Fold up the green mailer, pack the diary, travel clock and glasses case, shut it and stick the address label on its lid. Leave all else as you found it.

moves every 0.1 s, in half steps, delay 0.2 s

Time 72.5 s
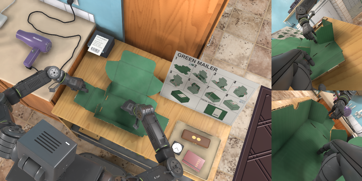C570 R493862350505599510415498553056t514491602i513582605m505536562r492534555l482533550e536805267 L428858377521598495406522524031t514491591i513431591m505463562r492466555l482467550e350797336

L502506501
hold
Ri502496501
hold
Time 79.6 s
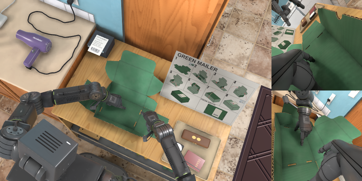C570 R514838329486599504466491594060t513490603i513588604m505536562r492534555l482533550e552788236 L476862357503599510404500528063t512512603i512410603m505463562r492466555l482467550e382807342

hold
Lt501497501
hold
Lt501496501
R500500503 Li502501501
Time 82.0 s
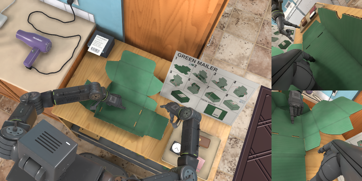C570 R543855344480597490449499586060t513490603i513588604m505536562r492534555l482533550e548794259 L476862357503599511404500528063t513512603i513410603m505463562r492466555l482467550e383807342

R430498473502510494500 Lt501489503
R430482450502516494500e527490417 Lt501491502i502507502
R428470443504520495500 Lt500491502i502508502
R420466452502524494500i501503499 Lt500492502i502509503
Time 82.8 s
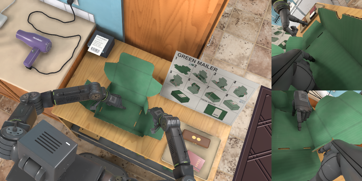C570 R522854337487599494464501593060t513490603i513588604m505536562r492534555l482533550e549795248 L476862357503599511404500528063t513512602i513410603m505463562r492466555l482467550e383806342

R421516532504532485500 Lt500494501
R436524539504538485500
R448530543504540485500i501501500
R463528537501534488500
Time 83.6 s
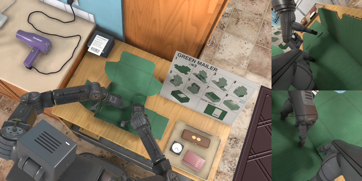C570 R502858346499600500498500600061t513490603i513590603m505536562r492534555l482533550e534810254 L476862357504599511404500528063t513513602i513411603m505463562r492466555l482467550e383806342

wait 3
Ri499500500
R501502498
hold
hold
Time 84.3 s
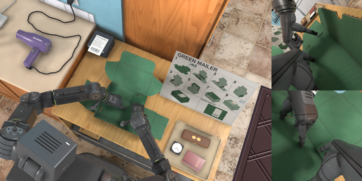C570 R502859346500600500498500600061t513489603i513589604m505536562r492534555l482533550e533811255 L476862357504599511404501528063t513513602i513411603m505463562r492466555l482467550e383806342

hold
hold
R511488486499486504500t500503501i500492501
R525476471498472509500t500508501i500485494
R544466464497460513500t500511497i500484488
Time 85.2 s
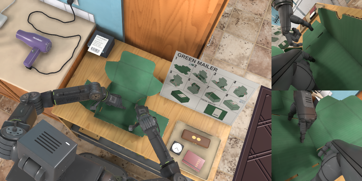C570 R507854341494600499480500598039t513502601i513570594m505536562r492534555l482533550e543802250 L476862357504599511404501528063t513513602i513411603m505463562r492466555l482467550e383806342

R565436508497486510500t500500498i500499499m501500500r500500501l500500499
R537454466497488508500t500504496i501496498m500500499r500501500
R509476418498488506500t499497495i499505501m500500501r500500501l500500501
R486494382498488506500t500498497
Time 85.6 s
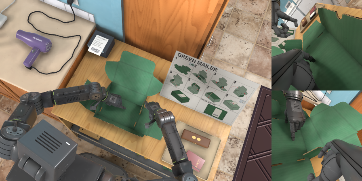C570 R520844342487599496468500595024t513513596i514563591m505536561r492533555l482533549e550793251 L476862357504599511404501528063t513513602i513411604m505463562r492466555l482467550e383806342

R475504371496488505500t500497499
R465518370498490503500i500502500
R456530376499492502500
R449538378500494500500
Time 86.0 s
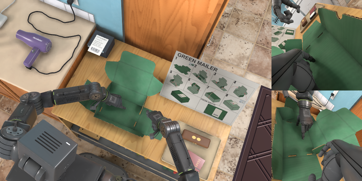C570 R520841326485599494462499592029t513510591i513568592m505536562r492534556l482533550e554785237 L476862357504599511404501528063t512513602i513411604m505463562r492466555l482467550e383806342

R447542384498494499500
R455554408
R467566441500496500500
R488570493
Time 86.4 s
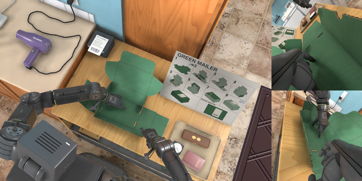C570 R512847305486599494458499591030t513510591i513569592m505536562r492533556l482533550e555776224 L476862357504599511404501528063t512513602i513411604m505463562r492466555l482467550e383806342

R507562536
R521542570
R524522585
R516500592
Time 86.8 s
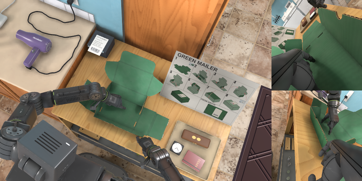C570 R509857301486599494456499590030t513510591i513569592m505536562r492533556l482533550e553780223 L476862357504599511404501528063t512513602i513411604m505463562r492466555l482467550e383806342

R501488592
R475484587
R451490578i499501499
R428502558498498499500e473548557
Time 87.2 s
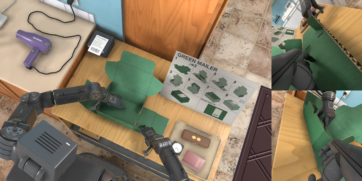C570 R512860315485599493456499590030t513510591i513568592m505536562r492533556l482533550e551789233 L476862357504599511404501528063t512513602i513411604m505463562r492466555l482467550e383806342

R417514537498494499500
R421524509500486500500
R435526489501480498500
R458520485
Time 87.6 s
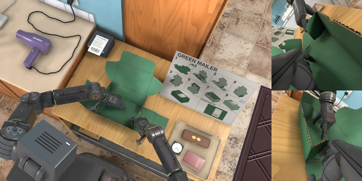C570 R502859326486599493455500589030t513510591i513569591m505536562r492533556l482533550e547798243 L476862357504599511404501528063t512513602i513411604m505463562r492466555l482467550e383806342

hold
R492504497i500500501
hold
hold
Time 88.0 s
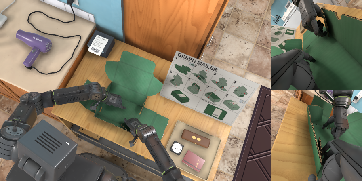C570 R494863325487599492448500585030t513510591i513569591m505536562r492533556l482533550e544801245 L476862357504599511404501528063t512513602i513411604m505463562r492466555l482467550e383806342

hold
R528486510500510500500
R559474516500520500500
R583470505500520500500
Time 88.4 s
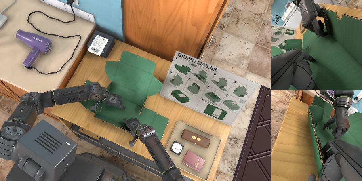C570 R494863324487599492448500585030t513510591i513569592m505536562r492533556l482533550e544801245 L476862357504599511404501528063t512513602i513411604m505463562r492466555l482467550e383806342

R590476490500510500500
R590486492504490498500
R591492511509474495500
R590498528512462494500
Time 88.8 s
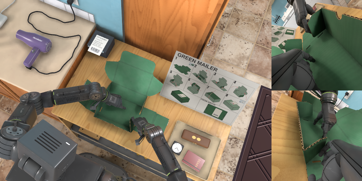C570 R505859325486599493456500590030t513510591i513569592m505536562r492533556l482533550e548796241 L476862357504599511404501528063t512513602i513411604m505463562r492466555l482467550e383806342

R588498534515458494500
R587500523517456495500
R583502505518456496500
R583508489518456499500
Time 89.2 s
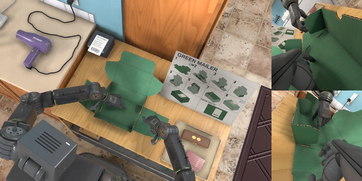C570 R521858328489599497440496580030t513510591i513569592m505536562r492533556l482533550e551792243 L476862357504599511404501528063t512513602i513411604m505463562r492466555l482467550e383806342

R578508482518458499500
R554506487513470500500
hold
hold
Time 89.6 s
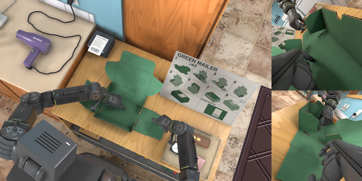C570 R535859327490599505422489561030t513510591i513569592m505536562r492533556l482533550e550792245 L476862357504599511404501528063t512513602i513411604m505463562r492466555l482467550e383806342

R500500500
hold
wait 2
R499500502
hold
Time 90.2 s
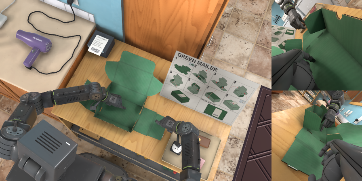C570 R538859326490599507418487556030t513510591i513569592m505536562r492533556l482533550e550792246 L476862357504599511404501528063t512513602i513411604m505463562r492466555l482467550e383806342

hold
R495518503
R491532505
R489538504
R493528502
Lt501493501
hold
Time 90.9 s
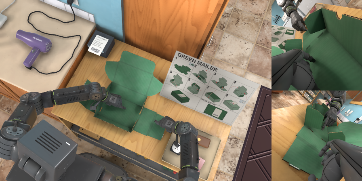C570 R537863327489599507418487556030t513510591i513569592m505536562r492533556l482533550e549795247 L476862357504599511404501528063t512513602i513411604m505463562r492466555l482467550e383806342

Lt501493502
Lt501494502
hold
Lt501494501
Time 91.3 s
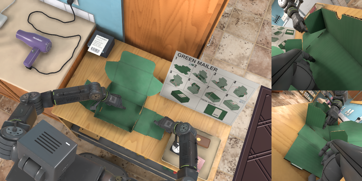C570 R537865327490599507418488556030t513510591i513569592m505536562r492533556l482533550e548795248 L476862357504599511404501528063t512513602i513411604m505463562r492466555l482467550e383806342

hold
R496502502
R492502504
R488504506
R485504506
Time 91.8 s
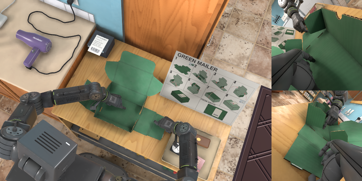C570 R537865327490599507418488556030t513510591i513569592m505536562r492533556l482533550e548795248 L476862357504599511404501528063t512513602i513411604m505463562r492466555l482467550e383806342

R484504508
R484504508
R484504508
Rt501503500
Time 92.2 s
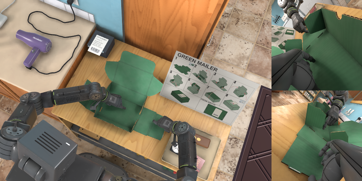C570 R535864328490599507418488556032t512508591i513569592m505536562r492533556l482533550e548796248 L476862357504599511404501528063t512513602i513411604m505463562r492466555l482467550e383806342

R488500506
R489492504t501505499
R486478504502500504500t501506499
R485464506504500508500
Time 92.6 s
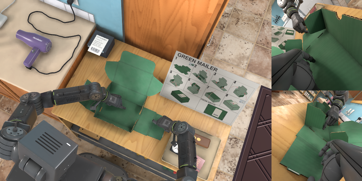C570 R535864328491599507418488556033t512506592i513569592m505536562r492533556l482533550e548796248 L476862357504599511404501528063t512513602i513412604m505463562r492466555l482467550e383806342

R481454508507500511500t501508497
R477452510507500511500
R469454514505500509500t501508496
R462458516504500508500t501508496 Lt502495501i503510502
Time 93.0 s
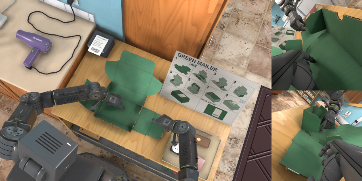C570 R534858329487599509418484555033t513507592i513569592m505536562r492533556l482533550e549794247 L476862357504599511404501528061t512512602i512414605m505463562r492466555l482467550e382806342

R457464519e506490502
R451470520 Lt503496501i504508502
R458484518t500504498
R472496513t500501499
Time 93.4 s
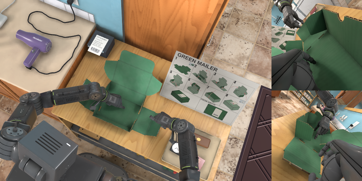C570 R529850331484598511419481555027t514513590i513569592m505536562r492533556l482533550e550792245 L476862357505599511404502528058t512510602i512417605m505463562r492466555l482467550e382806342

R487504507500500503500t500498500
Rt499496501 Lt503497501
R508516496500500500500t499495501
R526526490497500498500t499495501 Li504508502
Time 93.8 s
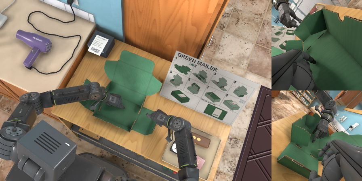C570 R525848332484598512419480555024t514516589i513569592m505536562r492533556l482533550e551791246 L476862357505599511404501528057t512510603i512416605m505463562r492466555l482467550e382806342

R542534482 Lt504497500
R548538482500500503500t500497500 Li505508502
R549540480503500505500
R547542479505500507500t500499500 Lt505496501
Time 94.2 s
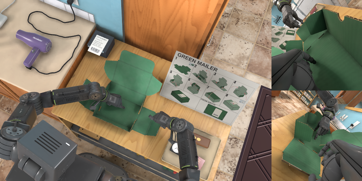C570 R530851330485598510419482555029t513511591i513569592m505536562r492533556l482533550e551791246 L476862358505599511404502528057t512510603i513416605m505463562r492466555l482467550e382806342

R534548483503500505500 Lt504496501
R519550492503500505500 Lt503496501
R506540499
R502522501 Li503509502
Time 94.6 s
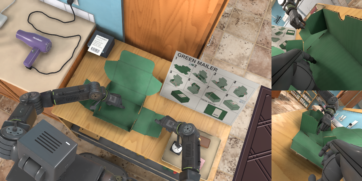C570 R537859327481597513420477555030t513510591i513569592m505536562r492533556l482533550e549794245 L476862358505599511404502528058t513510602i514416605m505463562r492466555l482467550e382806342

hold
hold
hold
hold
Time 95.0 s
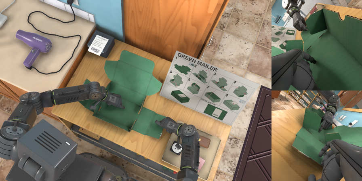C570 R537863327480597514420476555030t513510591i513569592m505536562r492533556l482533550e547797247 L476862358505599511404501528057t513510603i513416605m505463562r492466555l482467550e382806342

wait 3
R490500503
R481500505500502500500 Li503509502
R475500509502502501500 Li502509502
R474500510502502504500
R473500512503500505500
